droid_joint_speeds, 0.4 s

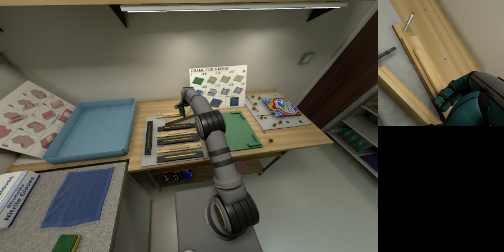R joints -10 51 -6 60 12 45 -15, 641 95 61, -20 -6 -98, 94 27 -21, 30, tips 12 18 105, 18 61 105, 3 61 105. Torso joints 585. Base. Head -9 49. Camera 18 147 654, 65 -10 -75, -15 -99 0

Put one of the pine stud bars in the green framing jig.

[0.01, 0.05, 0.01, 0.02, 0.00, -0.07, -0.01, 0.62, 0.000, 0.000, 0.000, 0.000, 0.000, 0.000, 0.000, 0.000, 0.000, 0.000, 0.000, 0.000, 0.000, 0.00, 0.00]
